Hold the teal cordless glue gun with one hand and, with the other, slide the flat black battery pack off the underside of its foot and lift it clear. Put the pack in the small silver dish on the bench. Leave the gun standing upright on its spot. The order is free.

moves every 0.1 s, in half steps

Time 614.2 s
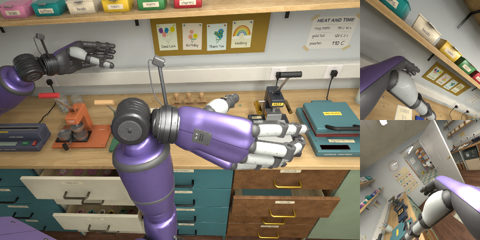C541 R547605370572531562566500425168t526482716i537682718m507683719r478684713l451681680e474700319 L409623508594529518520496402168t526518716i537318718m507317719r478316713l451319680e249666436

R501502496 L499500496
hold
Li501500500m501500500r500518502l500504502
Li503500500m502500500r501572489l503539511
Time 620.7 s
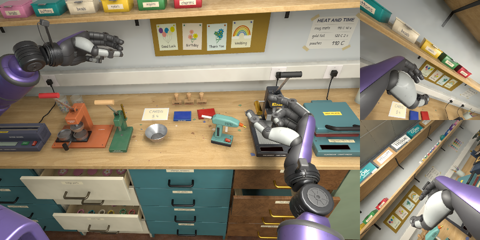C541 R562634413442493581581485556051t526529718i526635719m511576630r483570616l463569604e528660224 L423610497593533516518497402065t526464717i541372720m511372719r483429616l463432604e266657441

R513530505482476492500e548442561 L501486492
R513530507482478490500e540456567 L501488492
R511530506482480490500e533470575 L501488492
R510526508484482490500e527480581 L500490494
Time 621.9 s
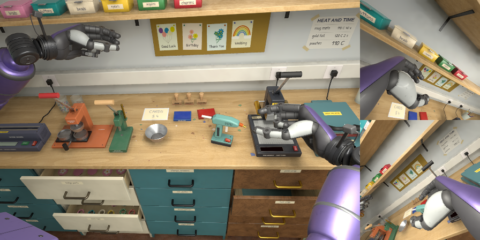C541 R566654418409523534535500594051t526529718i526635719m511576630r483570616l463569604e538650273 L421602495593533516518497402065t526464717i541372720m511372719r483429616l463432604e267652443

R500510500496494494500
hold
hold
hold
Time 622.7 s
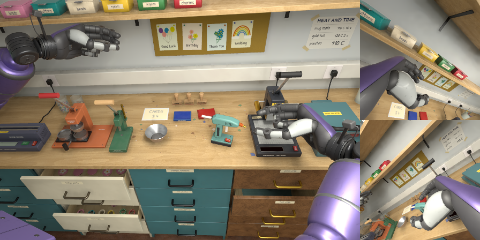C541 R566655418409526531532501595051t526529718i526635719m511576630r483570616l463569604e538649276 L422602495593533516517497402065t526464717i541372720m511372719r483429616l463432604e267652443

hold
hold
R501502496
hold
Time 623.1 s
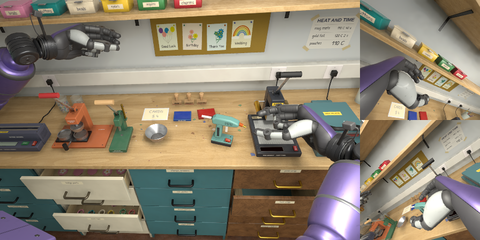C541 R566655418409526531532501595051t526529718i526635719m511576630r483570616l463569604e538649276 L422602495593533516518497402065t526464717i541372720m511372719r483429616l463432604e267652443

L510504484
L525512466501502503500
L543524445501502504500e521510495
L559532428500502506500e537510492
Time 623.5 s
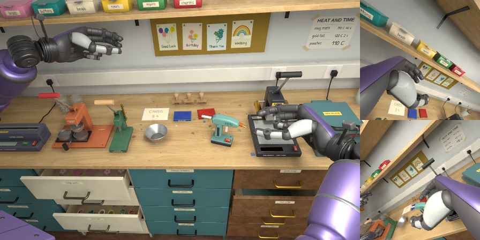C541 R566655418409526531532501595051t526529718i526635719m511576630r483570616l463569604e538649276 L426605489593535514516498401065t526464717i541372720m511372719r483429616l463432604e271653443

L568534416499502508500e546512489
L569536412501504509500e550512486
L569538412501504509500e550512486
L570538414499506508500e548510485
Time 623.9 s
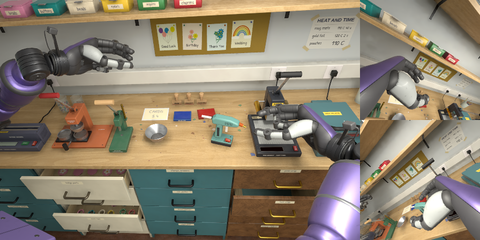C541 R566655418409526531532501595051t526529718i526635719m511576630r483570616l463569604e538649276 L438611474591539514515499401065t526464717i541372720m511372719r483429616l463432604e285655440

L573540419499506508500e548510483
L576544427499506508500e547510480
L579552437499506510500e547510480
L584554447499506508500e546510478
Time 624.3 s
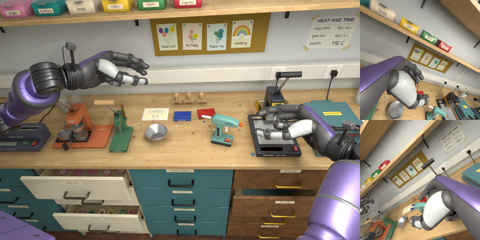C541 R566655418409526531532501595051t526529718i526635719m511576630r483570616l463569604e538649275 L453621458589544511513499401065t526464717i541372720m511372719r483429616l463432604e299655435

L585558462499506508500e541510478
L589562476500504506500e537508479
L588566491500504506500e535508478
L587566505500504506500e531500483
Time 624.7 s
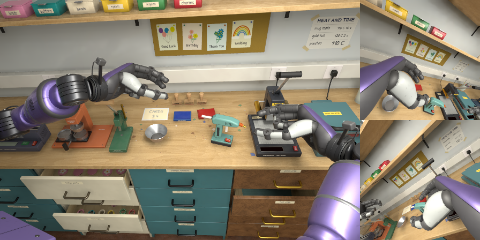C541 R566655418409526531533501595051t526529718i526635719m511576630r483570616l463569604e538649275 L472634451586550508509500400065t526464717i541372720m511372719r483429616l463432604e312656429

L583566516499504504500e519468507
L582566527499502504500e512432525
L579564536501502504500e515414529
L576562537501502504500e524410521
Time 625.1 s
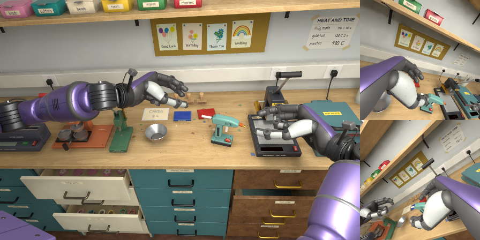C541 R566655418409526531533501594051t526529718i526635719m511576630r483570616l463569604e538649275 L491649455584553506507500400065t526464717i541372720m511372719r483429616l463432604e320643430

L575562539501502504500e535412510
L575560541500502506500e546418495
L565554538e552450480
L551540530501498504500
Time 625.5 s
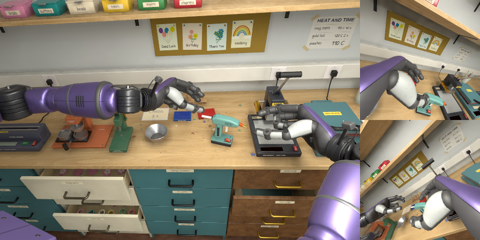C541 R566656418409527532533501594051t526529718i526635719m511576630r483570616l463569604e538649275 L510664464583556503504500400065t526464717i541372720m511372719r483429616l463432604e331627428

R500502494 L530526517501498504500
L511508506
hold
hold
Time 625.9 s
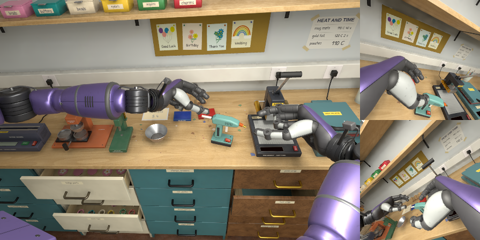C541 R566655418409526531532501595051t526529718i526635719m511576630r483570616l463569604e538649275 L514668467582557503504500400065t526464717i541372720m511372719r483429616l463432604e336627425

hold
hold
hold
R499510496e489518543 L501508498e497512501
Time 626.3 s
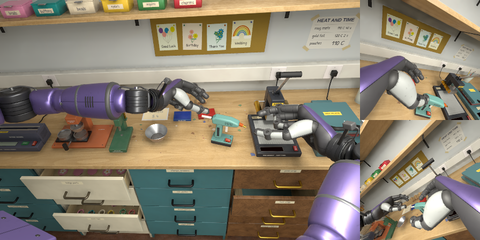C541 R566656418409526531532501595051t526529718i526635719m511576630r483570616l463569604e538649276 L514668467582557504504500400065t526464717i541372720m511372719r483429616l463432604e336627425

R499524496e484542552 L499522496e497526501
R499544496e480562557 L501542496e497544503
R501556498e478568562 L503554499e497556503
R501562498e480566563 L503558499e497562501
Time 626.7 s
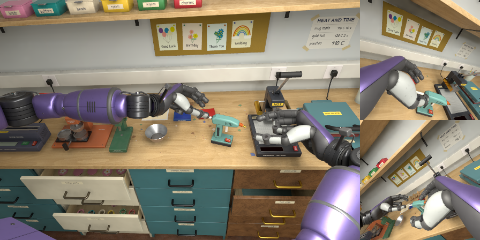C541 R566663417409527532533501594051t526529718i526635719m511576630r483570616l463569604e535661278 L514675467581558504505500400065t526464717i541372720m511372719r483429616l463432604e336634425

R499554497e483558560 L501552496e497558503
R498544495501498503500e488550553 L499544496e496552505
R499540497e491546550 L499538496e496548505
R499544497e491548550 L501544496e499552504
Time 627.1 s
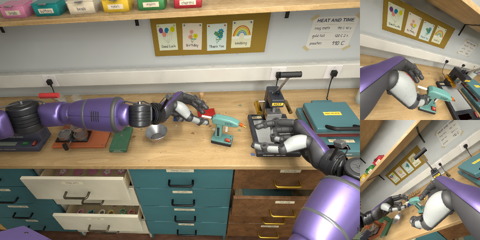C541 R566673417409526532533501594051t526529718i526635719m511576630r483570616l463569604e533675282 L514685467582557504505500400065t526464717i541372720m511372719r483429616l463432604e336645426

R499548497e489550549 L501548496e499554504
R501548496e490548547 L501546496e498554506
R501542496e490546547 L501540496e498550506
R499534497e492544548 L501534496e497546508
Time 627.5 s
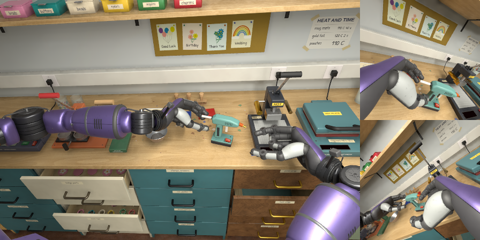C541 R566683417409526532533501594051t526529718i526635719m511576630r483570616l463569604e531688286 L514695467582557504505500400065t526464717i541372720m511372719r483429616l463432604e336655427

R499524497e492536548 L501524496e497536508
Re492514546 L501508496
R499500496
hold
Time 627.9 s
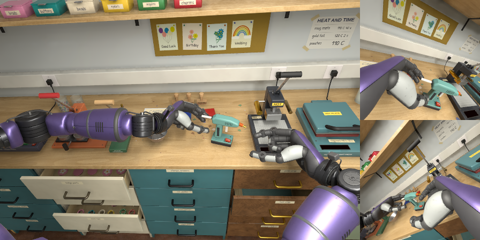C541 R566685418409526531533501594051t526529718i526635719m511576630r483570616l463569604e530694289 L514697467582557504505500400065t526464717i541372720m511372719r483429616l463432604e336658428

hold
hold
L513516498500506500500i500501500
L524520493501512498500t500492499i500504499m500503499r500500498l500500499
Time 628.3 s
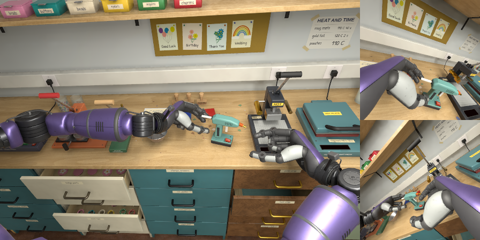C541 R566686418408526531532501595051t526529718i526635719m511576630r483570616l463569604e530694289 L515698467582557502503500400065t526464717i541373720m511372719r483429616l463432604e336658428

L534530493501516498500t500497500i500504500m500503500r500501500l501500500
L541536491501520496500t500496500i500505500m500504500l500500501
L547540493499522496500t500498501i500504500m500503501r500500501l500500501e518514479
L545538492499522496500t500494501i500505500m500507501e526512473
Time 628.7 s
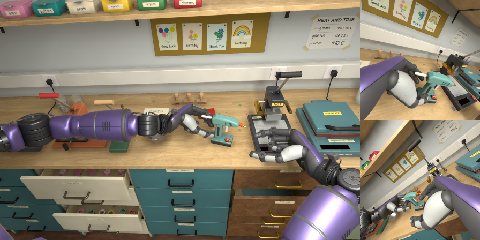C541 R566686418409526531533501595051t526529718i526635719m511576630r483570616l463569604e530694289 L524706465582556489487499401056t527459717i541378719m511376719r483430616l463432605e340660424

L534528493501516496500t500497500i500505500m500504500e526508473
L524524493503510497500t500496500i500504500m500505500
L512512496t500495500i500505500m500505500
Lt500496500i500505500
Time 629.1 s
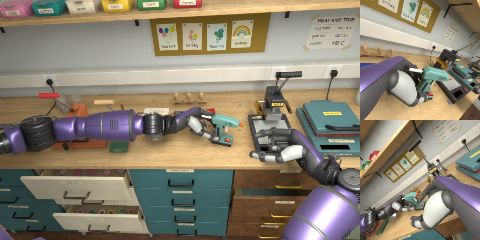C541 R566685417409526531533501595051t526529718i526635719m511576630r483570616l463569604e530694289 L530710463581555480476500403046t527455718i541383719m511382719r483430616l462432605e344661420

L499506496500498500500t499496500m500504500
Lt499496500i500505500m500506500
Lt500496500i500505500
Lt500495500i500505500m500505500
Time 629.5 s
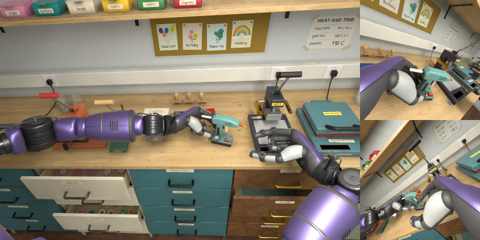C541 R566686418409526531532501595051t526529718i526635719m511576630r483570616l463569604e530693289 L530710464582554481477500403035t526449718i541389719m511387719r483430616l462432605e344661420

Lt500495500i500505500m500506500
Lt500495500i500505500m500506500
Lt500501500i500500499m499501500
Lt501485496i499507498m499507497r500500497l501500497
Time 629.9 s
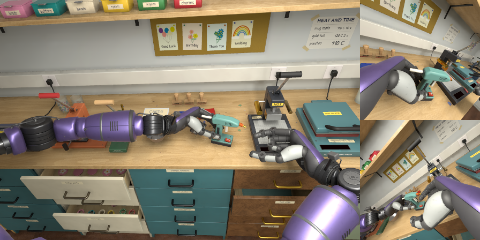C541 R566685418409526531532501595051t526529718i526635719m511576630r483570616l463569604e530693289 L530710464582554481477500403027t526446718i542393720m512391720r483430616l462432605e344661420

Lt503470490i498514495m499514493r500500495l501499495
Lt504460485i497519493m499519491r500500495l502499495
Lr500500495l501499496
Lt504462486i496519493m498519492r500500495l501499496
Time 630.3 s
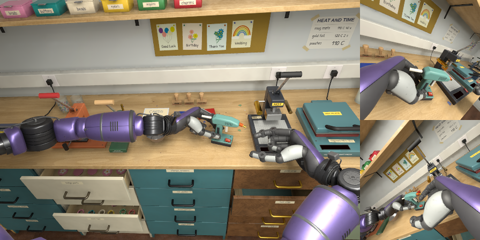C541 R566686417409526531532501595051t526529718i526635719m511576630r483570616l463569604e530693289 L530710464582554481477500403023t527443717i542394719m512392719r483430610l463431599e344661420

Lr500499495l501499496
Lr500499495l501499496
L496502492i497520494r499499495l500499496
L496490486
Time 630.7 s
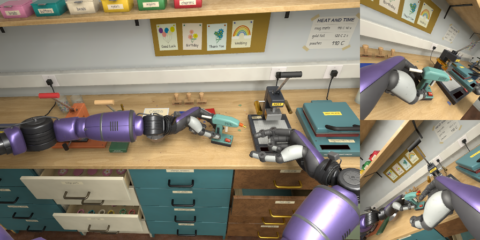C541 R566686417409526531532501595051t526529718i526635719m511576630r483570616l463569604e530693289 L530710464582554481477500403023t526443717i541394719m511392719r483429604l463429594e344661420

L496472475r499499495l500499496
L493452459499500497500
R497500497 L488440445496498492500r500498497l500499497e472498524
R490502505 L481440432495498485500e465512528
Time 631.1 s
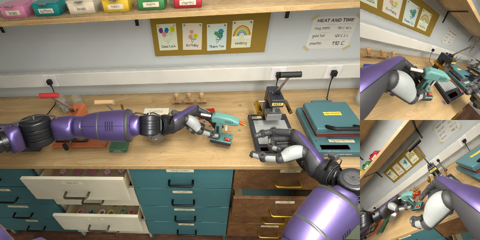C541 R566686417408526531532501595051t526529718i526635719m511576630r483570616l463569604e530694289 L529702458583553482479501402023t526443717i541394719m511392719r483429600l462428590e340661424

R480506514503498499500 L480446425494500481500r500497499l500499499e462512529
R469510523502494501500 L479452421493502478500e460524524
R462510529502494501500 L481452421492502476500r499497499e463540515
R465508528500496500500 L485460433492502480500
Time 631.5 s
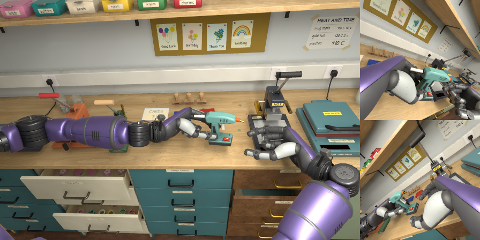C541 R560687423407526528528500596051t526529718i526635719m511576630r483570616l463569604e528695293 L523688442591538484483500401023t526443717i541394719m511392719r483426598l461427589e333666428

R474506519501498498500 L490470450495502485500
R489504507 L497482471495504490500
R496504499
hold
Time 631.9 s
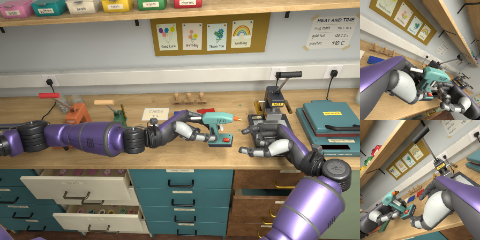C541 R556687426407526526527500596051t526529718i526635719m511576630r483570616l463569604e527696295 L522684436593532483483498401023t526443717i541394719m511392719r482425598l461427589e331671427

hold
L499498496
hold
R499500497 L499498496
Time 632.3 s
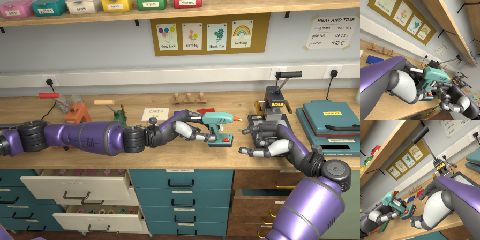C541 R556687425407526527528500596051t526529718i526635719m511576630r483570616l463569604e527696294 L522683436593531482482498402023t526443717i541394719m511392719r482425598l461427589e331671428

R499498497 L499498496
hold
hold
hold
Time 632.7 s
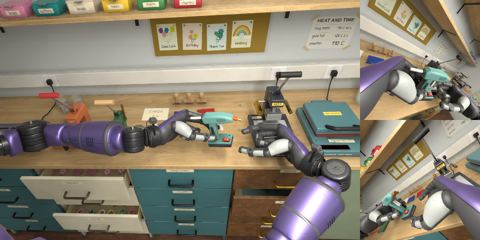C541 R556687426407526527528500596051t526529718i526635719m511576630r483570616l463569604e527696294 L522683435593531482482498402023t526443717i541394719m511392719r482425598l461427589e330671428

hold
R487508500501498503500 L499500496
R473512503501498504500
R456518510500498506500
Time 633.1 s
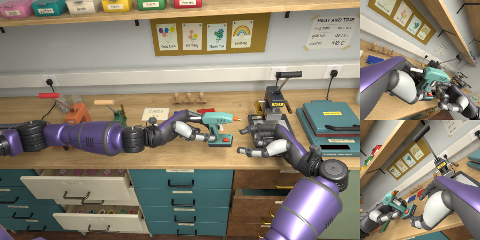C541 R554688426407526526527500596051t526529718i526635719m511576630r483570616l463569604e526698294 L522683435593531482482498402023t526443717i541394719m511392719r482425598l461427589e330671428

R449518514500496506500t500501500
R444522514502496507500t500508499i500493499m500500499r500500498l500500499
R446522515502496507500t500504500i500497500m500500501r500500499l500500501
R454520509t500504500i500496500
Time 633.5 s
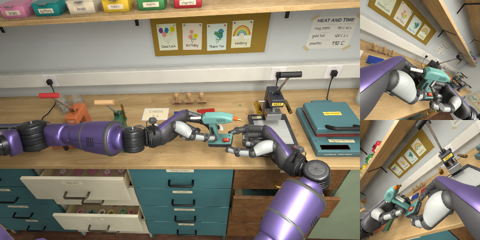C541 R543691429405522524525501597045t527533717i526632719m511576629r483570615l463569603e521705294 L522683435593531482482498402023t526443717i541394719m511392719r482425598l461427589e330671428

R468512506502498505500t500505500i500495500m500500499l501500500
R483508500t501519497i502480497m500500495r500501496l501500496
Rt500504500i500495500m500500499r499500500l500500499
Rt500495501i499504501m500500502r500500501l500500501
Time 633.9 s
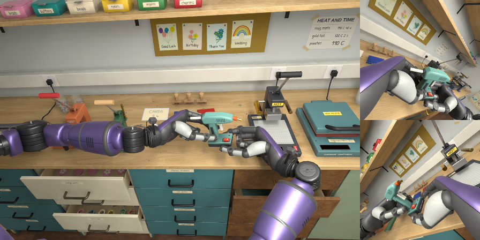C541 R537693431405519523524501597033t527541717i527623718m511576626r483571613l463569602e518708294 L522683436593531482482498402023t526443717i541394719m511392719r482425598l461427589e330671428

Rt500504500i500498500m500500503
Rt501522496i502480496m500500497r500501497l501500497
Rt503538491i504465491m500499494r500500495l501501495
Rt503540489i504464489r500500495
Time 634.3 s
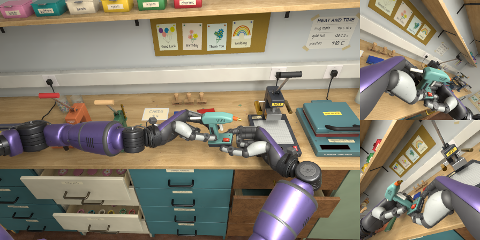C541 R537693431405519523524501597031t526542717i527622719m511576626r483571612l463569601e519708294 L522683435593531482482498402023t526443717i541394719m511392719r482425598l461427589e330671428

Rt504540489i505462489m500500494r500500495l501501496
Rt504540489m500500494r500501495l501501496
Rm500500495r500501495l501501496
Rm500500495r499501495l500501496
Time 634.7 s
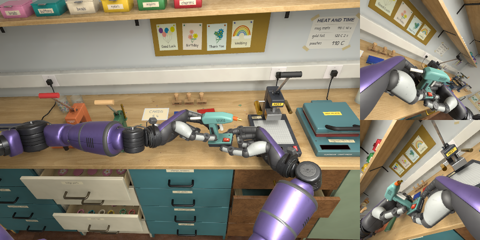C541 R537693431405519523524501597030t526543717i527622719m511575618r483571606l463571596e519708294 L522683435593531483482498402023t526443717i541395719m511392719r482425598l461427589e330672428

Rm500500495r499501495l500501496
R501500498m500500495r499501495l500501496
R500498500m500501496l500501496 L502502494498502499500
R499496502500502500500m500502497r500502497l500501497 L501504492496502501500
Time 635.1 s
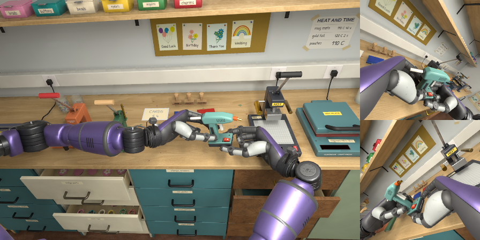C541 R537693431405519523524501597030t526543717i527622719m511576612r483572600l462572591e519708295 L522683436594531482482498402023t526443717i541395719m511392719r482425598l461427589e330672428

R498492506500504500500 L501508490496502501500
R497486508502506501500m500502498r500503499l500501499 L503510484493502502500
R497482509504508499500 L505514480492504504500e496494505
R496480511504508499500 L506518477490504503500e496494505
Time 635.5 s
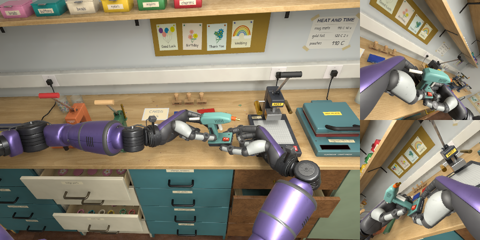C541 R537692432406520526527501596032t522541717i527620719m511578610r483574598l461573589e518709293 L521683436594530482482495402023t523442717i541395719m512390719r482425598l461427589e330672428

R495476513504508501500 L507522473490506503500e497498503
R494474517504508501500 L509526469490506505500e499500502
R494474517506508502500 L511526468489506507500e502498501
R493476508506506502500 L509526480491504507500
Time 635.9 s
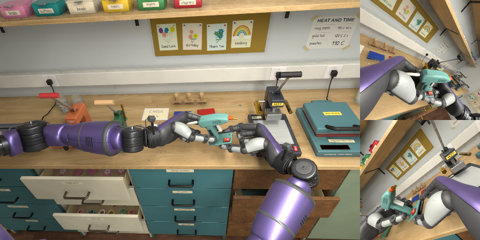C541 R537691435407522529530501595033t517540717i526619719m511579610r483575598l461573589e518710293 L521683433594528480482491402023t523443717i541396719m512391719r482425598l461427589e330672428

L508528488
R493478502t513543489r499501499
hold
hold
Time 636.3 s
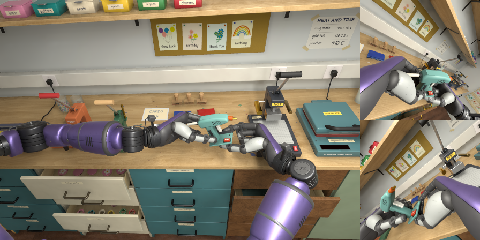C541 R537690436408522531532501595032t513541716i527619719m511579610r482575598l461573589e517711292 L522683433594528478481490402023t523444717i541397719m512392718r482425598l461427589e330672428

R501490503505498504500 L505520491500502506500
R509498505503494503500 L501510492504500506500
R521512507501490504500 L496500494507498505500
R537520504499490502500 L492488497509498503500
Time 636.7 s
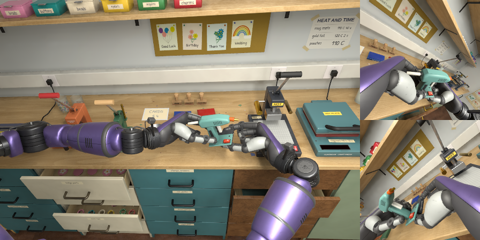C541 R538691437406520529529500596032t517541717i528619719m511579610r482575598l461573589e519707297 L521683432594529480481493402023t523444717i541396719m511392718r482425598l461427589e330673428

R556512490497498501500t508542489 L487484500508500501500e481488517
R572494475498508499500 L485486501
R581480463499514497500 L482492502
R578478464499516497500t505541488 L483494500t505461486m499518493
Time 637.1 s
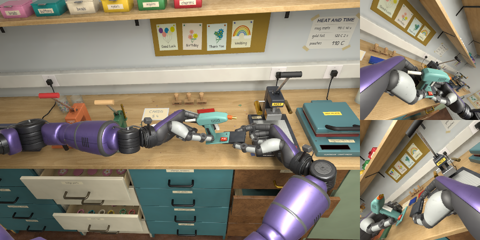C541 R551691434406518528528501596032t520541717i528620719m511579610r482575598l461573589e524698300 L518680433594530482482498402023t524444717i541396719m511393719r482425598l461427589e327671430

R565484472499514497500 L487498502502500501500
R548490477499510497500 L490500503
R526494486
R509498493500504500500
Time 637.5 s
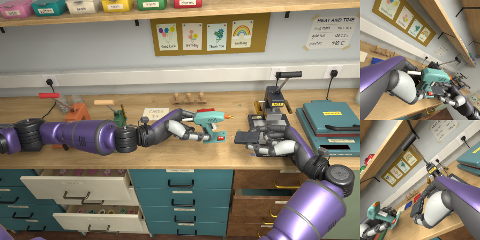C541 R564688429408519535536501593032t519542717i528620719m511579610r482575598l461573589e527695297 L515680434594531482482498402023t524444717i541396719m511393719r482425598l461427589e325671431

hold
hold
Rt505540489i504463488 L506516513499500504500
L511534529498500506500t504461486e498492506
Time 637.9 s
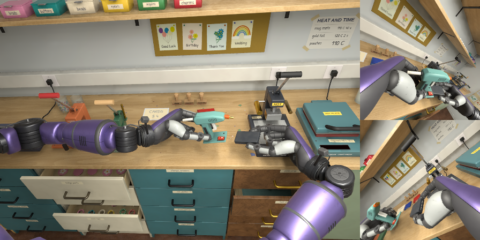C541 R564688429409520536537501593032t518542717i528620719m511579610r482575598l461573589e527696296 L516680434593531482482498402023t524444717i541396719m511393719r482425598l461427589e326671431

R499502497 L517552548497498509500e504490501
L521562562498498512500e514490496
L521566567498498512500e517488493
L519566566499496515500e525486490
